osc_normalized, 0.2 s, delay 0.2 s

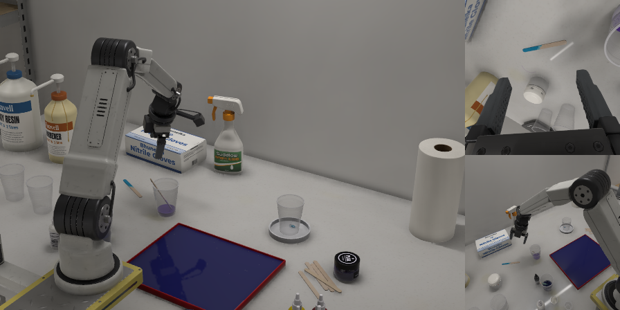R 606 197 159, 15 32 -93, -66 -67 -34, 68. Camera -836 -909 1035, 76 46 -45, 52 -85 1

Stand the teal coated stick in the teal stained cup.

[-0.033, 0.103, -0.132, 0.133, 0.161, -0.392, -0.99]
